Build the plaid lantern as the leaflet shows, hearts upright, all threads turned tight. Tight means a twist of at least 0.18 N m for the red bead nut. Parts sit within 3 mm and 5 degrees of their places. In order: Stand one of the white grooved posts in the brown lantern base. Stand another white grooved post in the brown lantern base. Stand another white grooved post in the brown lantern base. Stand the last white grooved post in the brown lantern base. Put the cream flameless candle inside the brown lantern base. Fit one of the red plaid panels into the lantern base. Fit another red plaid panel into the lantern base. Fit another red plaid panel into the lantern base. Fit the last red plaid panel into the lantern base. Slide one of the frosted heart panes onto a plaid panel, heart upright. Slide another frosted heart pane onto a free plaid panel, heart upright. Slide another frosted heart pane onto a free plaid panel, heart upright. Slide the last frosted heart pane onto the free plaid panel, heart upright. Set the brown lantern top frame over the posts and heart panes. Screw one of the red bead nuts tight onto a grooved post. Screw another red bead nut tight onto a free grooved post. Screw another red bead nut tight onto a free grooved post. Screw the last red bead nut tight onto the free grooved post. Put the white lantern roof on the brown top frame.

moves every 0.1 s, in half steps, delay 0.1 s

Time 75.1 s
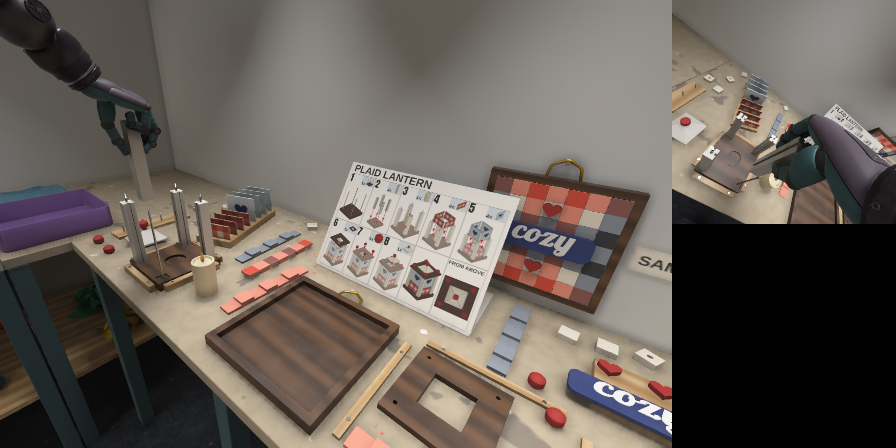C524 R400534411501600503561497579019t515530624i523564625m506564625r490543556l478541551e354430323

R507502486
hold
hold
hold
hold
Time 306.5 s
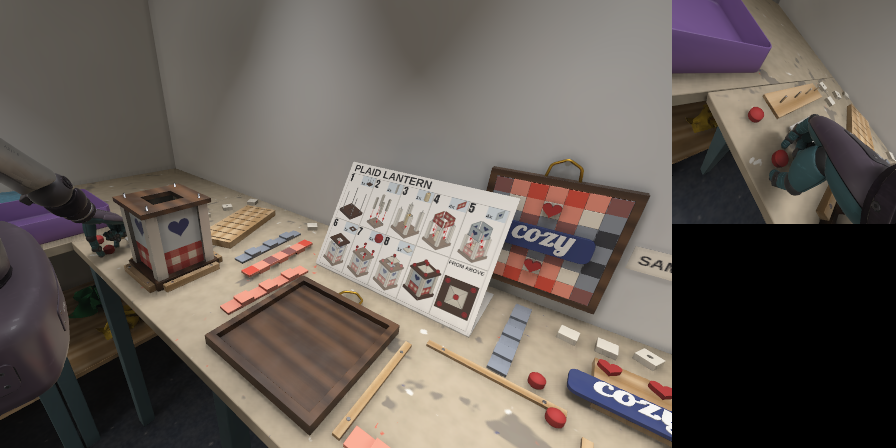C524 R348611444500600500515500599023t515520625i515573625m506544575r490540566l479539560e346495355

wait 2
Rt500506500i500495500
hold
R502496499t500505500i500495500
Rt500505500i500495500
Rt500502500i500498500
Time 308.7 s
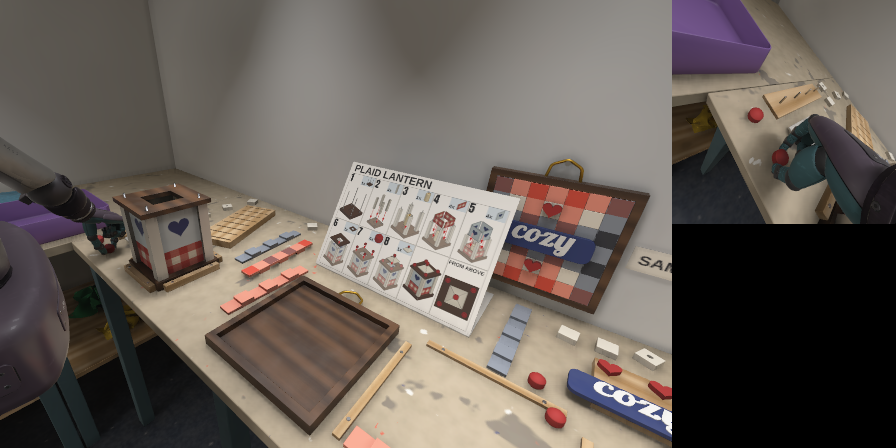C524 R348610444500600500515500599009t516530624i516564625m507544563r490542557l478541551e346495354

R501452497r499501499
R499456498
R502468499
R502478499
R502486499t501515496
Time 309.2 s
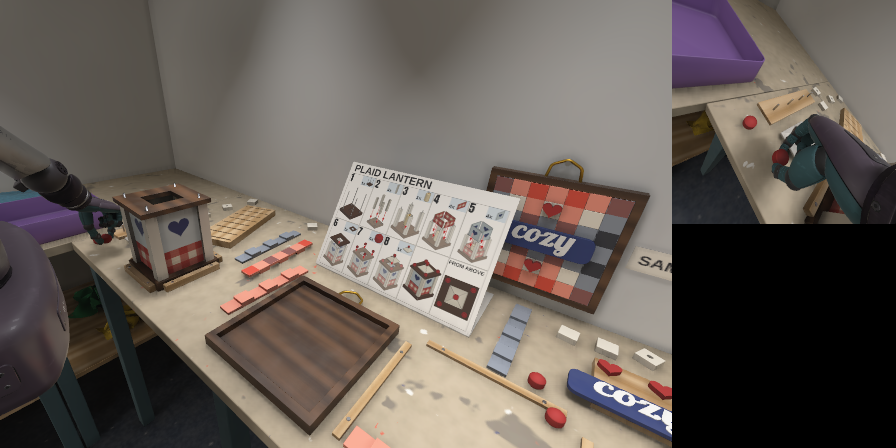C524 R347602444500600500515500599009t516530624i515564625m507545563r489543556l478542551e347488353

hold
hold
Rt501514496i502485496
Ri502487496
Rt501512496
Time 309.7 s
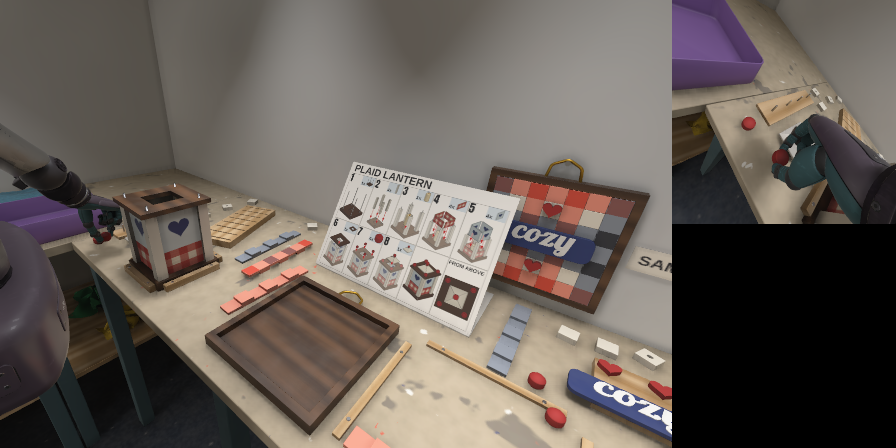C524 R347601444500600500515500599009t516530624i515564625m507545563r489543556l478542551e347487352

Rt501510497i502490497
Rt500509498i501491498
Rt501511497i501489497
Rt501514496i502487496
Rt501512497
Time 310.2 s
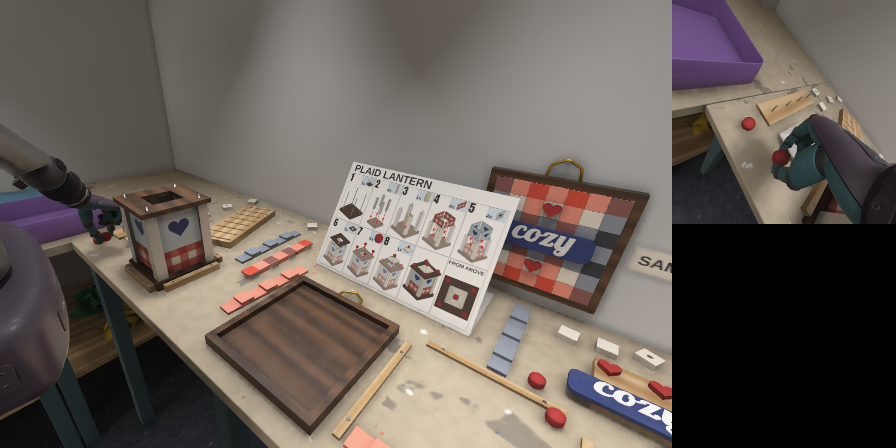C524 R347601444500600500515500599010t516530624i515564625m507545563r489543556l478542551e347487352

Rt501511497i502489497
R504492499500498500500
R520466501498478501500
R537434502498456501500
R550410503498438501500
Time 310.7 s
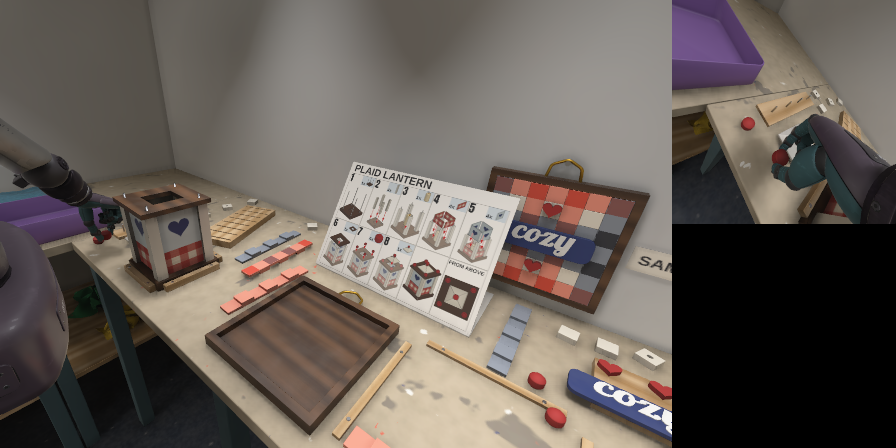C524 R349599444500600500509500600010t516530624i516564625m507545563r489543556l478542551e349485353

R553398504501430502500
R549396506501428502500
R550392508501428502500
R552390509501428502500e743454525
R556384509501422502500e731478509
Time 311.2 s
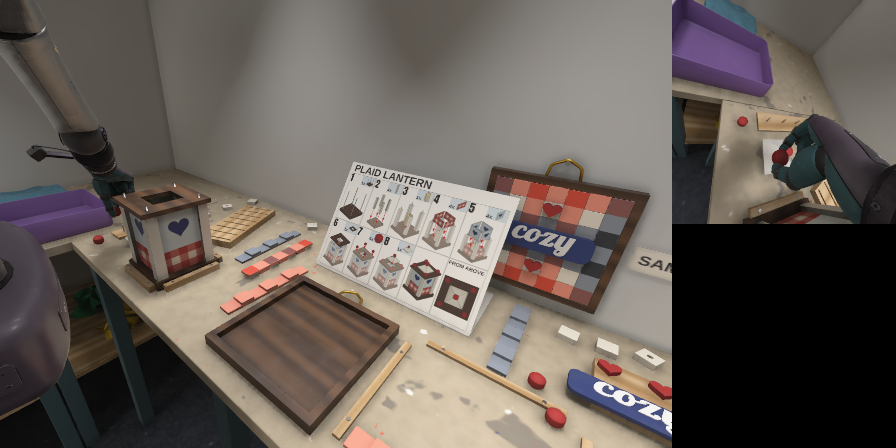C524 R360578445501600499459501591010t516530624i516564625m507545563r489543556l478542551e399461367

R563376509501412502500e715500496
R570374509499400503500e698526495
R584388512501386504500e675558508
R594414513501374504500
R601450513499368506500
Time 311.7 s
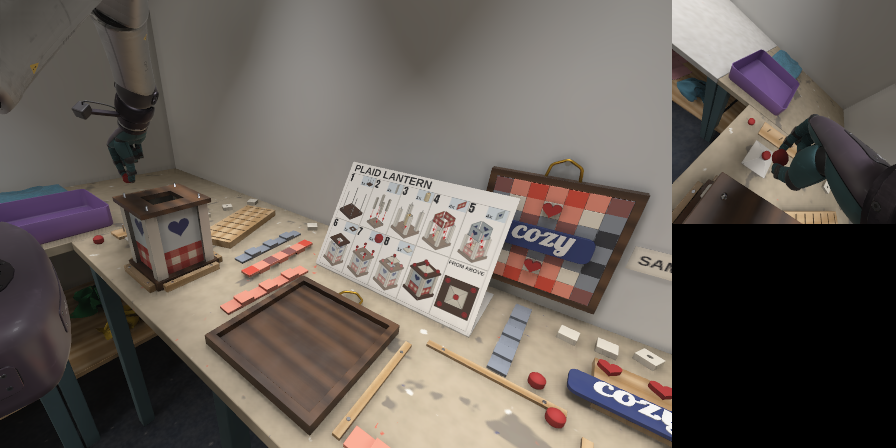C524 R372558447502600500414501551010t516530624i516564625m507545563r489543556l478542551e430462367

R603478511498366504500
R602498510497366502500
R595508507498374501500
R573516502498400501500
R549520499496430501500
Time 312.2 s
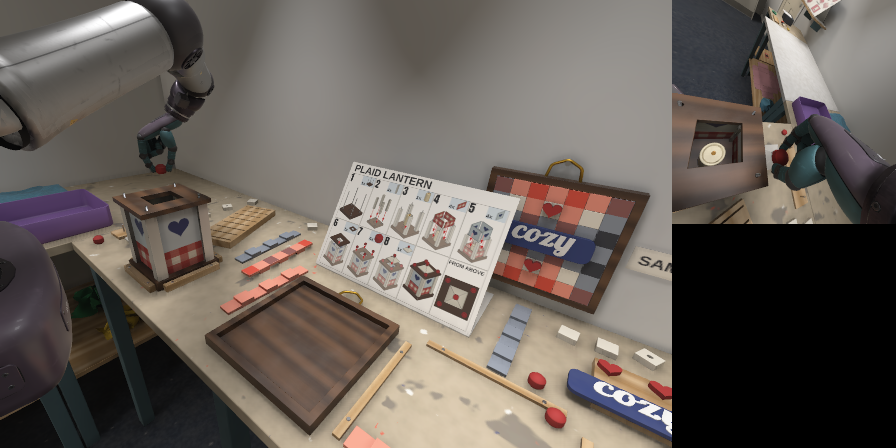C524 R392554451500600501407500464010t516530624i516564625m507545563r489543556l478542551e440485378

R528518496497458499500
R516514495497476499500
R508508495499488498500
hold
hold
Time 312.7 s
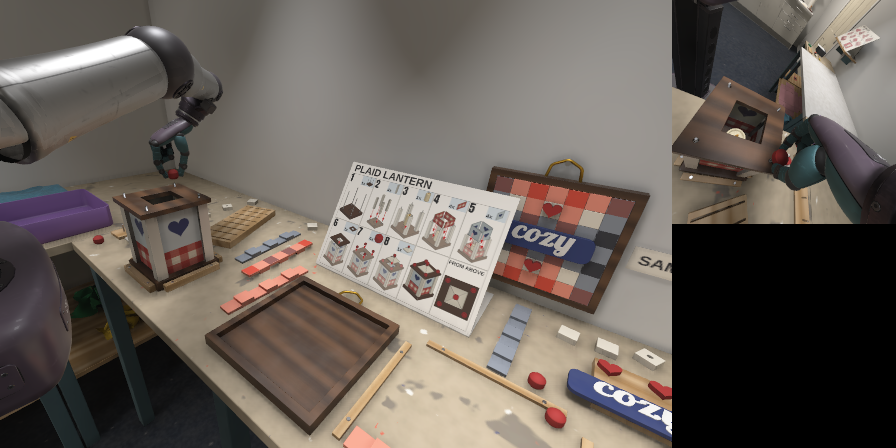C524 R397557451500600500419500442010t516530624i516564625m507545563r489543556l478542551e433495384

R501500497
hold
hold
R499498496500498500500
hold
hold
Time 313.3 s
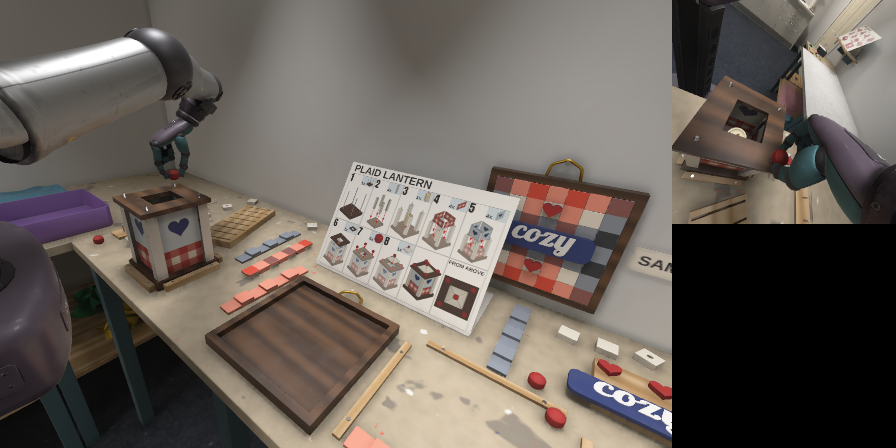C524 R398558451500600500419500441010t516530624i516564625m507545563r489543556l478542551e432496384

hold
hold
hold
R499498496
R498498494
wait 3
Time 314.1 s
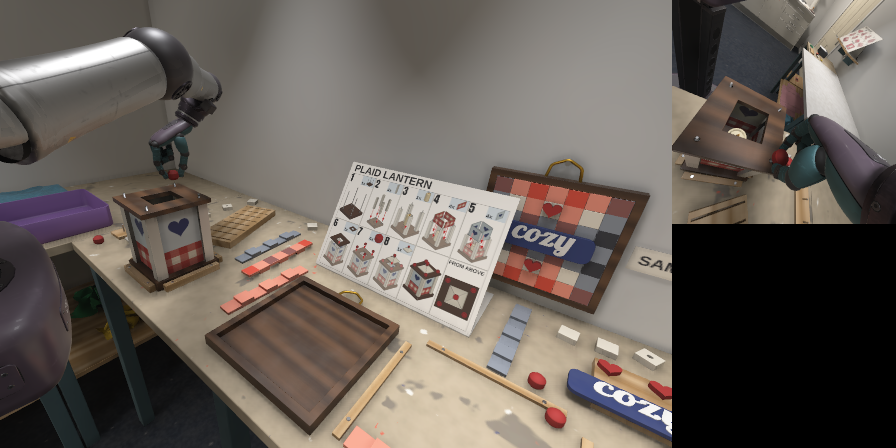C524 R397558451500600500419500441010t516530624i516564625m507545563r489543556l478542551e432496384

R499504496
R498510494
R498512494
R498510494
R499508496
R499508496
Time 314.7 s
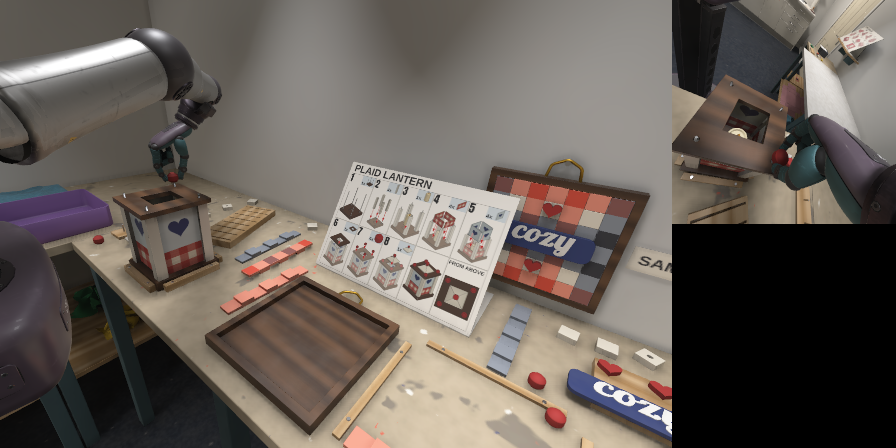C524 R397559450500600500419500441010t516530624i516564625m507545563r489543556l478542551e433496384

R501506497
R501506497
R499506496
hold
hold
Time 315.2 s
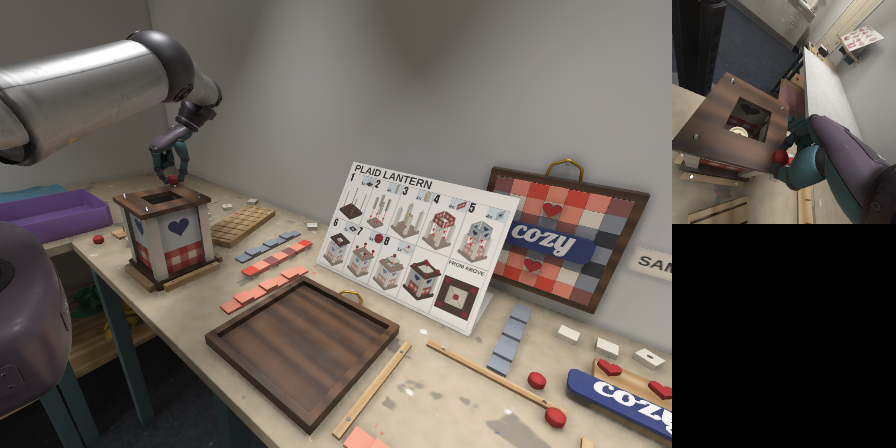C524 R397561450500600500419500441010t516530624i516564625m507545563r489543556l478542551e433497384

hold
hold
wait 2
R499500496
R499502496
R499504496t502511497i501489497
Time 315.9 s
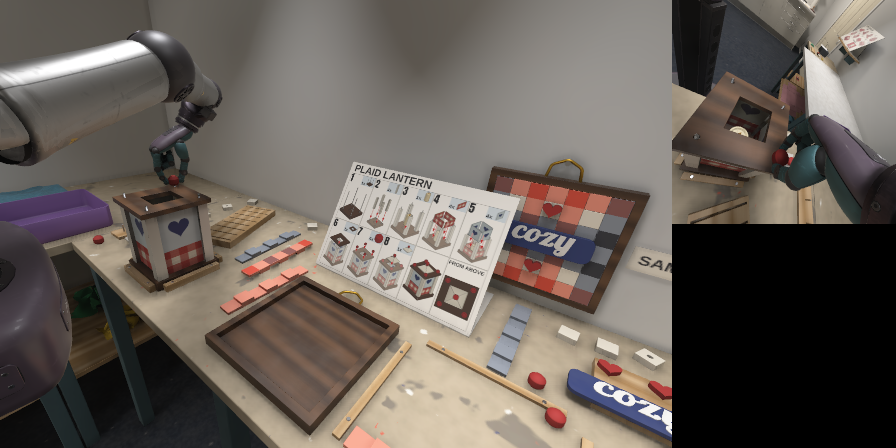C524 R397561450500600500419500441010t516530624i516564625m507545563r489543556l478542551e433497384

R499504496500504500500
R499502496500522500500i501490497
R499500496500544500500t502511497i501491497
R501500497500576500500i501492498
R501500497500604500500
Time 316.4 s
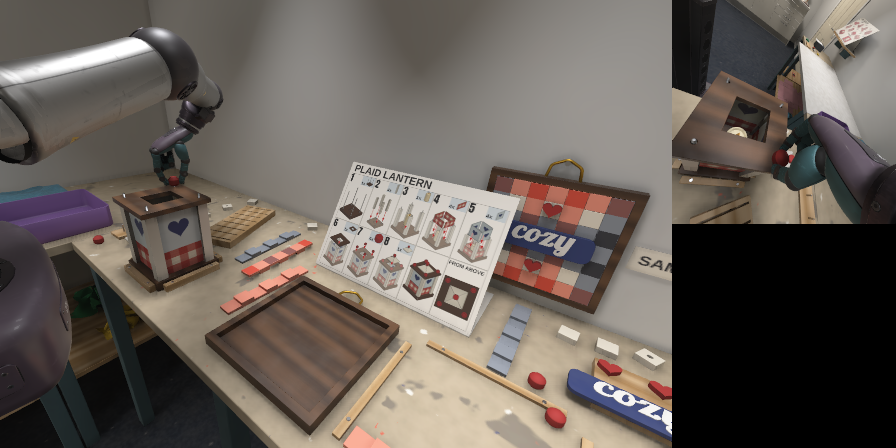C524 R397562450500600500414500448010t516529624i515563625m507545563r489543556l478542551e436495383

R502500496501622502500t502515496i502488497
R501500494501630502500t501515496i502487496
R501500494501632502500
R501500494501634502500t502513496i502488496
R501500494502634499500t502513497i501489497
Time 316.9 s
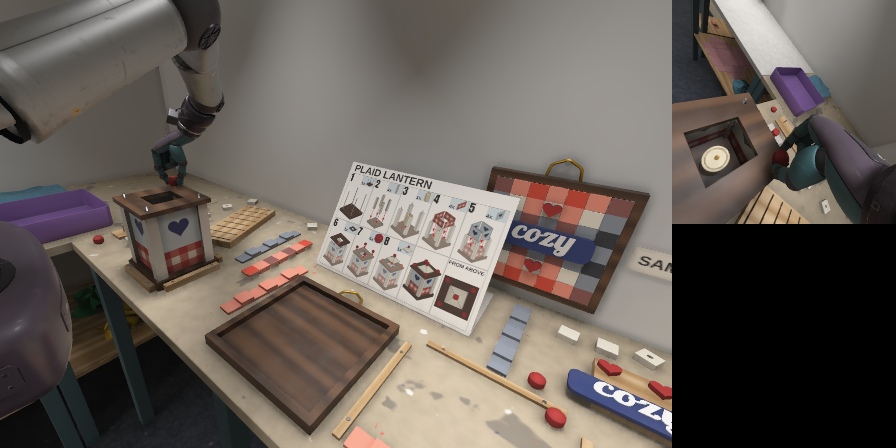C524 R397562450500600499403500524010t516529624i515563625m507545563r489543556l478542551e449477370

R501502494502632499500t503512497i502490497
R501502494502624499500t503514497i502488497
R503500493503616501500t503513497
R504498495503606501500e304440478
R504496495502598499500t503510498i501489497e297464478
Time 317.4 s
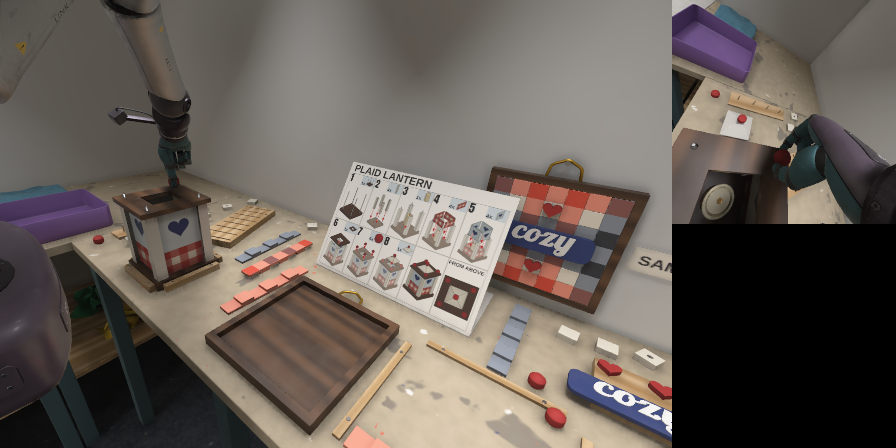C524 R397563450500600498457502590009t515530624i515564625m507545563r489543556l478542551e429455361

R502496496502594499500t503506498i501491497e295490479
R502496496502594499500t502504499i501493498e296512476
R502496496501600497500t501502499i501494498m500500502r500500501l501500501e296538476
R502496496502606496500t500505499i502489497m500500503r500500502l501499502
R501494497502616496500t500512497i502483495
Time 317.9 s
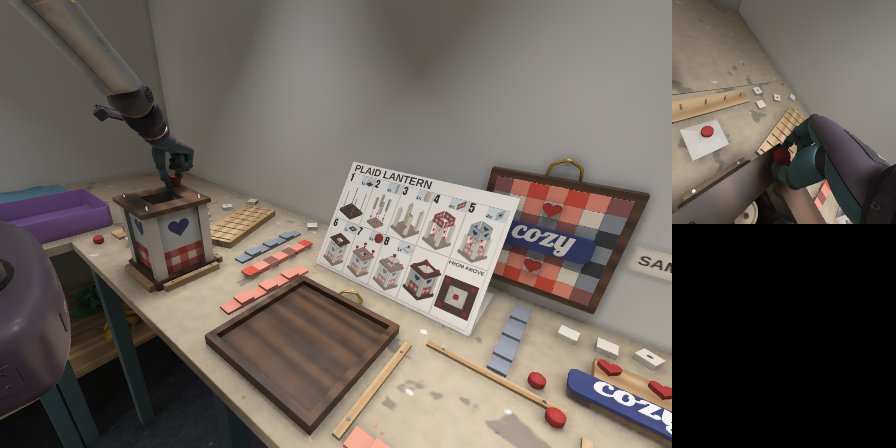C524 R397563450498600498522502597009t517531624i515566625m507545563r490543556l478542551e391452356

R501492497502624496500t501520493i504476491m500500501
R498492497502630496500t501524491i505473490m500500499r500500499l500501499
R498492497499632496500t500523492i504475491m500500498
R494492499501632497500t502523492i498476490r500501498
R496494501501632497500t510532486i494470484l500500499
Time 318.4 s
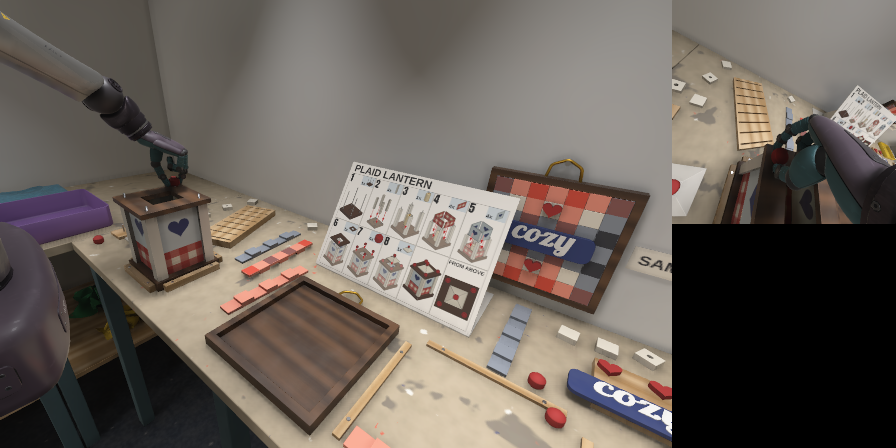C524 R398563450499600500588501547006t512532624i528560625m507545564r490542557l478542552e361471356

R498496497499630498500t512528488i499472486
R499496496499628498500t512523491i498477490m500501499
R498496494497610499500t509518494i501484494
R499494496498588501500t503513496i501489496
R499494496498554501500t500509498i501492498
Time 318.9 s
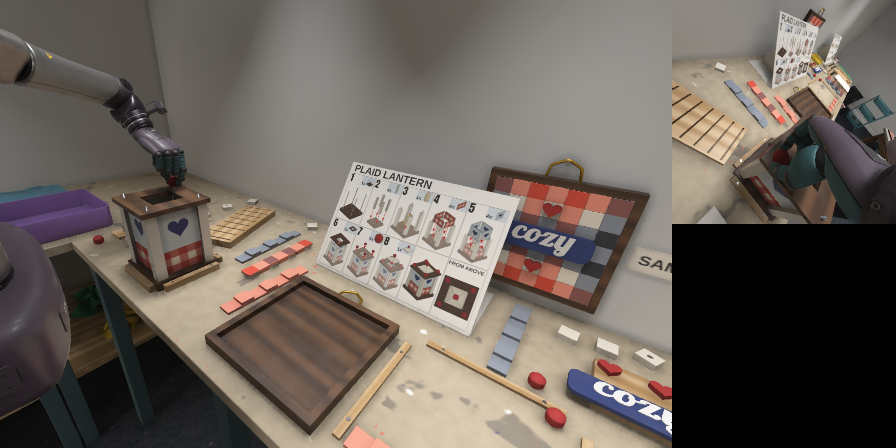C524 R397563450500600501592500461009t519530624i515563625m507545563r490543556l478542551e366491371

Rt498506498i501494498
Rt498506499i501494499m500499501
Rt498507498r500499501l501500501
Rt498511497i501490497
hold
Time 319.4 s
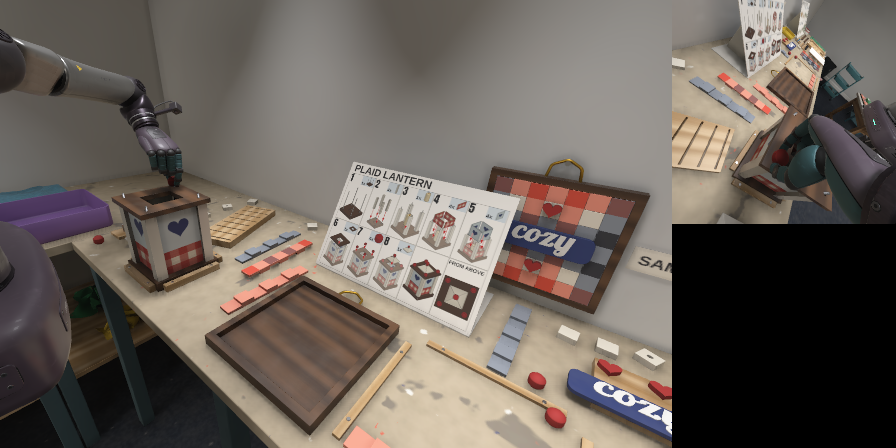C524 R397562450500600500580500440010t518529625i515564625m507545563r490543557l478542551e372496377

Rt500506499i501495499r500501499
Rt501500500i500501500l500500499
Rt500497500i500503500r500500499
Rt500496500i500504500
Rt499493500i500507500m500500502r500499502l500499501
Rt498495500m500499506r500499504l501497503
Rt498497500l501498505
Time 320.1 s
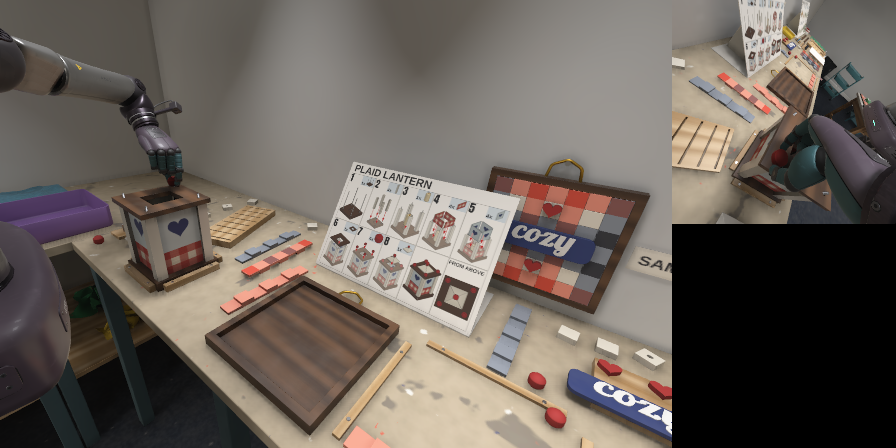C524 R397562450500600500580500440017t518525625i515569625m507544564r490542557l478541551e372496377

Rt498499500i500501500m499500506r500499506
R501492497m499500505r500499505
R501482497r500499505l500500502
R502470496501490502500r500500502
R502458496501468502500m500500501r500500502l500500502
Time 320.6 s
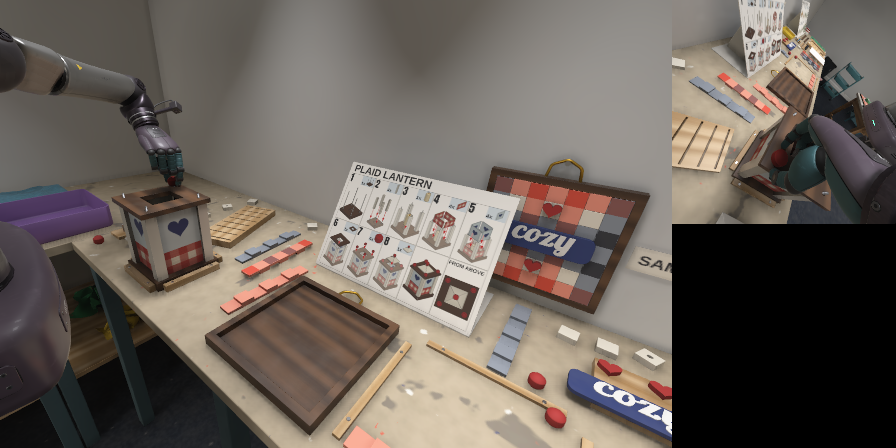C524 R397561450500600500580500440021t516521625i515572625m506543573r490540564l479539556e373495377

R502460496502436503500m500500501r500500501
R501470497503402505500l501500502
R502484496503378508500
R502494496501364509500
R502498496500358507500
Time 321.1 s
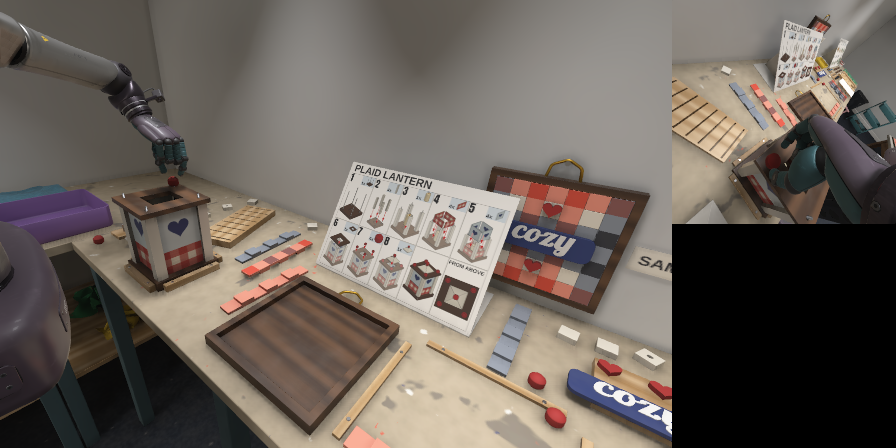C524 R397555450495600500599505491021t516521625i515572625m506543574r490540566l479539559e363477362

R501500497498356508500
R501500497497356507500
R499500498497356507500
R499500498496358505500
R497498499496360505500
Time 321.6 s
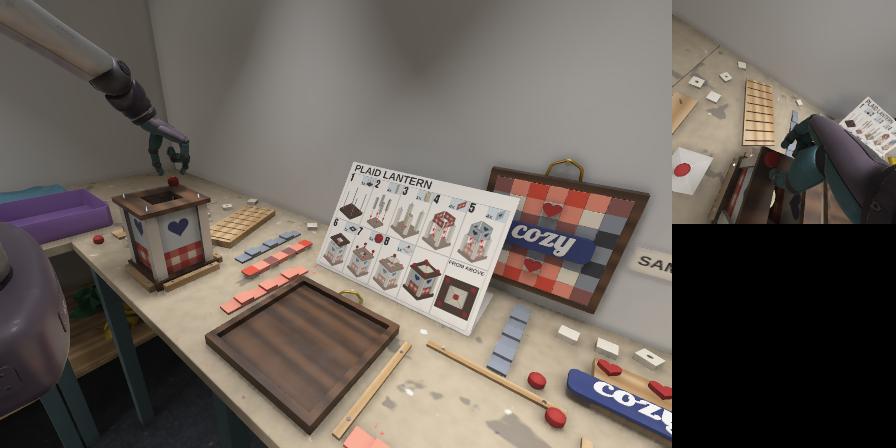C524 R397556450493599490561512578021t516521625i515572625m506543574r490540566l479539559e380456355

R496494501495362503500
R497492502494360502500
R497490502494358502500
R497490502494358502500e659536539
R497490499494358502500
